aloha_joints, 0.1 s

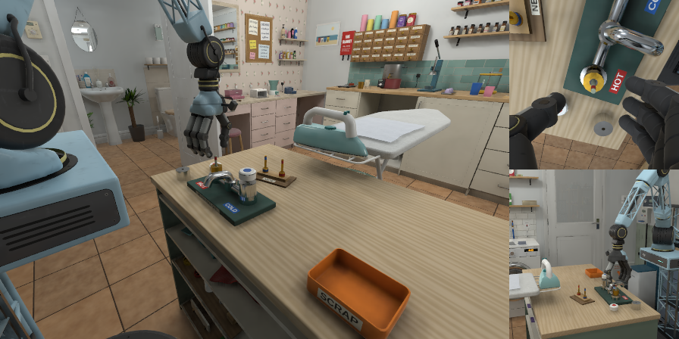R joints -46 24 -24 128 20 31 172, 508 206 147, 0 1 -100, -97 -25 0, 77, tips 0 -51 176, 30 49 178, 0 50 179, -30 48 178. Torso joints 477. Camera 129 -455 386, 59 70 -40, 76 -65 -1
[-0.799, 0.417, -0.427, 2.241, 0.345, 0.540, 2.999, 0.51, 0.000, -0.051, 0.176, 0.030, 0.049, 0.178, 0.000, 0.050, 0.179, -0.030, 0.048, 0.178, 0.477]

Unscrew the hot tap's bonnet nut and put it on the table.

[-0.845, 0.428, -0.490, 2.237, 0.371, 0.551, 3.026, 0.51, 0.000, -0.051, 0.176, 0.030, 0.049, 0.178, 0.000, 0.050, 0.179, -0.030, 0.049, 0.178, 0.476]
